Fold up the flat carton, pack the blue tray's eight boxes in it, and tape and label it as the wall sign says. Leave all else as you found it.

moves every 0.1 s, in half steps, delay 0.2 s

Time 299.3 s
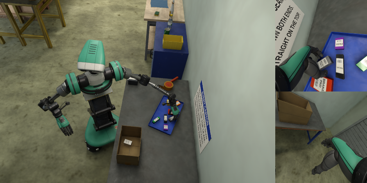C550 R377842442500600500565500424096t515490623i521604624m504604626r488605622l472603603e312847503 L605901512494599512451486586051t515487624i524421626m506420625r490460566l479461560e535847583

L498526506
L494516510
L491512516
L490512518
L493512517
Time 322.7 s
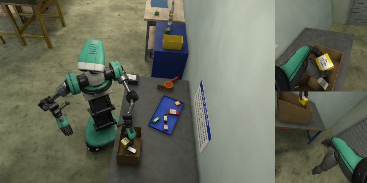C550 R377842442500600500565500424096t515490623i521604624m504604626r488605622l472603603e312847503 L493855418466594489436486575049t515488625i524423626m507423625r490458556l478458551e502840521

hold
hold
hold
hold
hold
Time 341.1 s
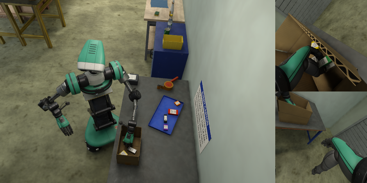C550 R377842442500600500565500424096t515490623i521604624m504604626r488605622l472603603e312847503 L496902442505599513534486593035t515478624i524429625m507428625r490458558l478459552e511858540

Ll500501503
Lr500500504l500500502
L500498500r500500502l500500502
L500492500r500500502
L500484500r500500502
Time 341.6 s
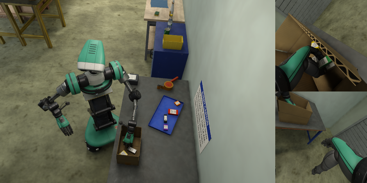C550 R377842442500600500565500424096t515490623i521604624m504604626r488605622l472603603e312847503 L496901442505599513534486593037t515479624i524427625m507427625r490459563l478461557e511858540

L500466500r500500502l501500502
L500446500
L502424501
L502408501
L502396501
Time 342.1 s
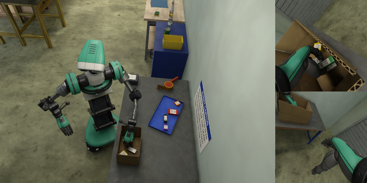C550 R377842442500600500565500424096t515490623i521604624m504604626r488605622l472603603e312847503 L496889442506599513534486593037t515479624i524427625m507427625r490459566l479461559e513855539

L499394502
L499398502501502503500
L500406500
L500428500
L500452500
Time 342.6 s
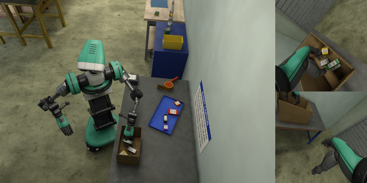C550 R377842442500600500565500424096t515490623i521604624m504604626r488605622l472603603e312847503 L496866443505599513535486593037t515479624i524427625m507427625r490459566l479461559e515846534

L499478502
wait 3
L500500500
Lt500502500i500498500m500497500
L507496503498496499500t500508500i500492500m500492500
L518494510499490497500t500509500i500491500m500491500
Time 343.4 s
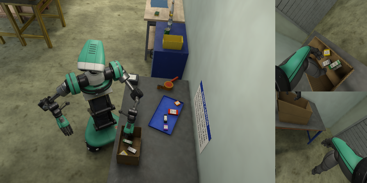C550 R377842442500600500565500424096t515490623i521604624m504604626r488605622l472603603e312847503 L496859443505599513535486592038t515480624i524427625m507427625r490459566l479461559e515843532

L536490517499480497500
L550488525500472496500
L563490531500466496500
L567492532500464496500
L567496532500462496500
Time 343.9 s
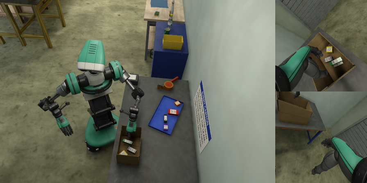C550 R377842442500600500565500424096t515490623i521604624m504604626r488605622l472603603e312847503 L504857447505599513520486597055t515488624i524418625m507418625r490459566l479461559e520844537

L567498532500462494500
L567502532500462494500
L567506532500462494500
L569516533500462496500
L569528533500462496500e521504539
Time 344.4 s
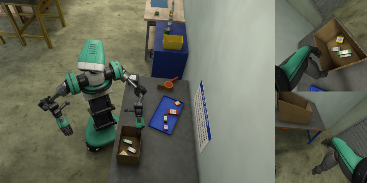C550 R377842442500600500565500424096t515490623i521604624m504604626r488605622l472603603e312847503 L523857456505599515483486598056t515488624i524418625m507418625r490459566l479461559e526845546

L569538533500462494500
L567546532500462494500
L567550532500462494500
L567550532500462496500
L567550532500462494500
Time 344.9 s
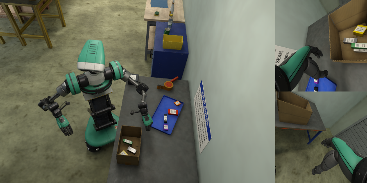C550 R377842442500600500565500424096t515490623i521604624m504604626r488605622l472603603e312847503 L540867464504599516451488586056t515488624i524418625m507418625r490459566l479461559e529847556

L567550532499462493500
L569550533499462493500
L567550532500462496500
L567550532500462496500
L566550534500462494500
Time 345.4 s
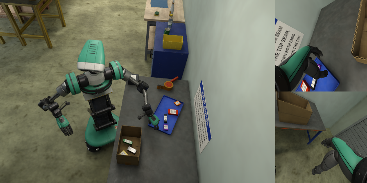C550 R377842442500600500565500424096t515490623i521604624m504604626r488605622l472603603e312847503 L555879472504599516427491568056t515488624i524418625m507418625r490459566l479461559e530850563

L566550534500462494500
L567550532500462494500
L567550532499462493500
L567548532499462493500
L562546533500464494500
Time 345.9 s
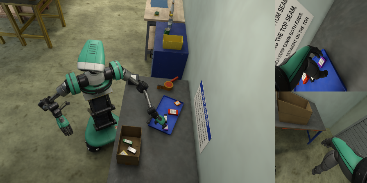C550 R377842442500600500565500424096t515490623i521604624m504604626r488605622l472603603e312847503 L574893481502598517407496536056t515488624i524418625m507418625r490459566l479461559e529852564

L558542528500466496500
L544534520500474496500
L529522514500482496500
L514510508
hold
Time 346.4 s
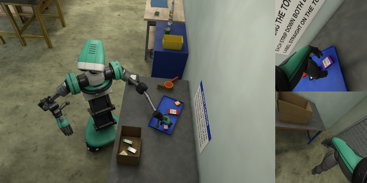C550 R377842442500600500565500424096t515490623i521604624m504604626r488605622l472603603e312847503 L587902487501598518401499512056t515488624i524418625m507418625r490459566l479461559e527853560

hold
hold
L503510499
L504524500
L504536500
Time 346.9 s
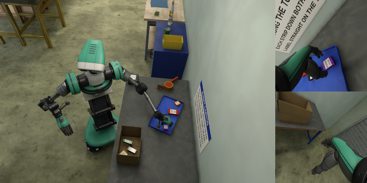C550 R377842442500600500565500424096t515490623i521604624m504604626r488605622l472603603e312847503 L588904488502598518401500510056t515488624i524418625m507418625r490459566l479461559e527853560

L503540499e496502494
L500534500
L500524500
hold
L500504500
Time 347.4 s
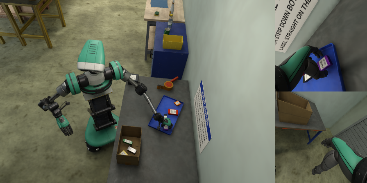C550 R377842442500600500565500424096t515490623i521604624m504604626r488605622l472603603e312847503 L589912488502598518401500510056t515488624i524418625m507418625r490459566l479461559e526854558

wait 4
L501500503
hold
hold
hold
Lt500494500i500505500m500505500
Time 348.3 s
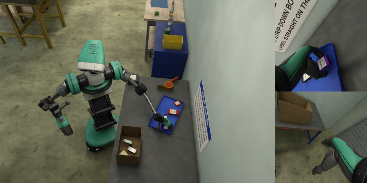C550 R377842442500600500565500424096t515490623i521604624m504604626r488605622l472603603e312847503 L589912488502598518401500510056t515488624i524418625m507418625r490459566l479461559e526854559

hold
Li500505500m500505500
Lt500496500i500505500m500505500
Lt500496500i500505500m500505500
Li500505500m500505500
Lt500496500i500505500m500505500
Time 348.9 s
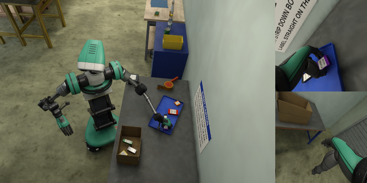C550 R377842442500600500565500424096t515490623i521604624m504604626r488605622l472603603e312847503 L589912488502598518401500510043t515482624i524423625m507425625r490459566l479461559e526854559

Lt500501500i500505500m500501500
Li500505500
Lt500497499i500501500m500502499
Lt501489498i499502499m500505498r500500498l500500499
Lt501484497i499504499m499507498r500500497l500500497
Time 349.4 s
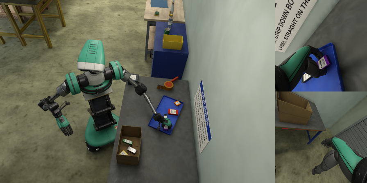C550 R377842442500600500565500424096t515490623i521604624m504604626r488605622l472603603e312847503 L589912488502598518401500510039t515482625i524429626m507428626r490459566l479461559e526854559

Lt501484497i499506499m499507498
Lr500500497
Lt501486498m500508498r500500497l501499497
hold
Lr500500497
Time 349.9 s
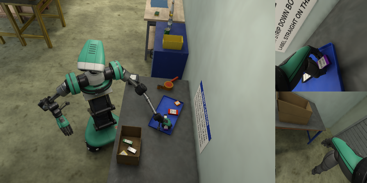C550 R377842442500600500565500424096t515490623i521604624m504604626r488605622l472603603e312847503 L589912488502598517401500510035t515479624i523428625m506429625r490459562l479461556e526854559

Lr500500497l500500498
L500492500
L500478500r499499497l500500498
L493458495500502500500
L484444487500510500500
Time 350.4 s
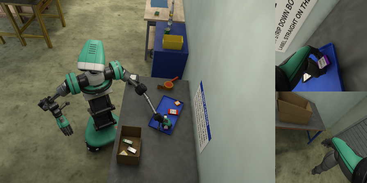C550 R377842442500600500565500424096t515490623i521604624m504604626r488605622l472603603e312847503 L589910488502598518401500510035t515479624i524428625m506429625r490459558l479460552e526854559

L467438475500522500500r500499499l500499499
L452440465500532500500
L441444456499538502500
L438446452499540502500
L438446452500540500500
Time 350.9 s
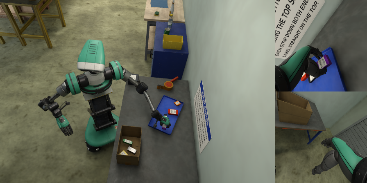C550 R377842442500600500565500424096t515490623i521604624m504604626r488605622l472603603e312847503 L578895480506598516406500534035t515479624i524428625m506429625r490458556l478459551e528853562

L438446452500540500500
L436446451500540500500
L436446451500542500500e505486487
L435448453499542502500
L439446453499540502500
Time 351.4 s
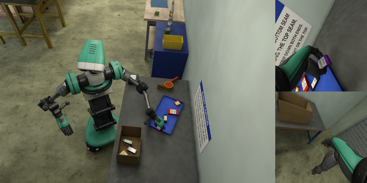C550 R377842442500600500565500424096t515490623i521604624m504604626r488605622l472603603e312847503 L562882467512598514424500565035t515479624i524428625m506429625r490458556l478459551e529851560

L438446452499540502500t500486497r500499499l500499500
L436446451500540500500
L435446453500542500500
L437446454500542500500
L437448454499540502500
